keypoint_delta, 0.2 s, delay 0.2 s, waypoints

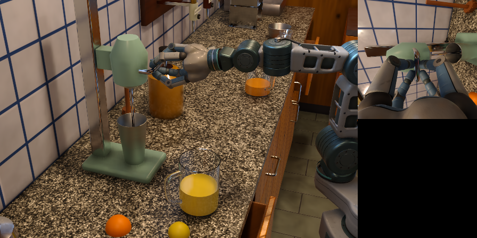R -62 469 1157, -91 25 32, -7 68 -73, 19, tips 0 -20 156, 18 0 156, 0 19 156, -20 0 156. Camera 834, 0 48 88, 100 1 0

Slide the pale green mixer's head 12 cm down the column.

R501539499501516491503496513t500514492i479499488m500480488r522499487
